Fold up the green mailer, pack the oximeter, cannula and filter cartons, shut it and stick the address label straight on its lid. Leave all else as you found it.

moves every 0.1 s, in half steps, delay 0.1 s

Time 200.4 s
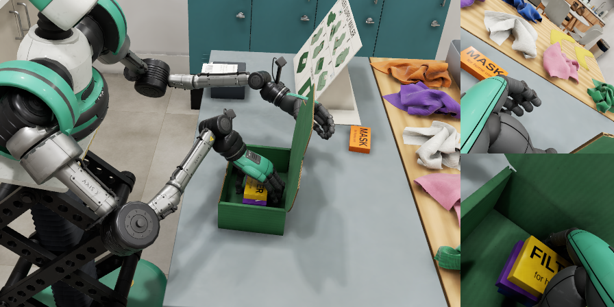C536 R525725513501600500599499486079t515499625i521593626m504593625r488594622l473595607e458690442 L564703550528536411407487466060t515491624i521415625m504416625r487415622l473413609e448698608

R498520500 L458494507499496490500
L458492507497496488500
L460492505497494484500t500502500
L460494501496492480500
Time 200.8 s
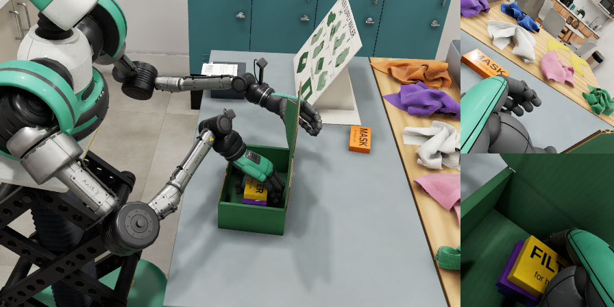C536 R525725513501600500599499486079t514499624i521593626m504593625r488594622l473595607e458690442 L555701551534532412407495463057t515488625i521415625m504416625r487415622l473413609e438702610

L464494497496492478500t501504500
Rt503504501m501504501 L469492492496494478500t501505500
L483492485501506492500e489492517
L494492478504518506500t501506500e526466548
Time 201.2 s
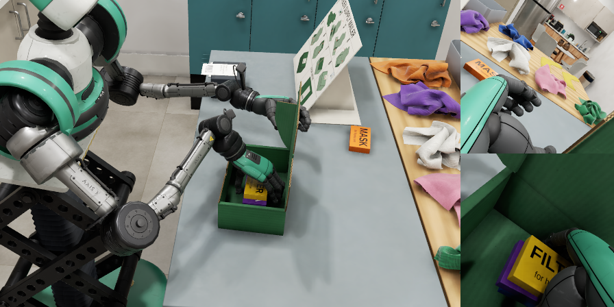C536 R525725513501600500599499486079t515499624i521593626m504593625r488594622l473595607e458690442 L548699550542525413409508458057t515488624i521415625m504416625r487415622l473413609e427706608

L502490478507526513500t501507500e549448562
L502490478507530517500t502507500e557444556
L502484478505532518500
L504482478503532518500t503507499
